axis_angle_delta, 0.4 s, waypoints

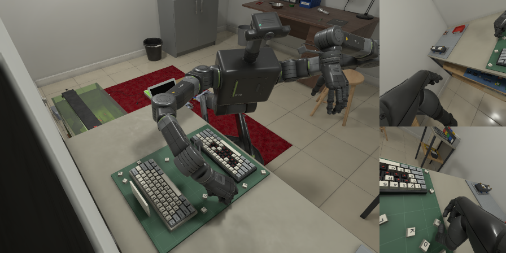R 666 -245 35, 0 0 -100, 24 97 0, 8, tips 18 30 106, 18 64 108, 7 43 75, -10 40 66, -21 39 59. L 457 171 244, 0 0 -100, -100 0 0, 96, tips 15 12 123, 21 -106 124, 4 -106 125, -13 -107 122, -28 -104 102. Base. Camera 1112 -401 754, -75 9 -65, 13 99 -2

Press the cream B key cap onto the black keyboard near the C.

right position: 0.1 0.2 -1.6; rotation: -0.39 -0.37 -0.84 0.2; gripper: 0.8; thumb: 0.0 0.0 0.0; index: -0.1 0.0 0.0; middle: 0.0 0.0 0.0; ring: 0.0 0.0 0.0; little: 0.0 0.0 0.0
left position: 0.0 0.0 0.0
base: 0.0 0.0 0.0
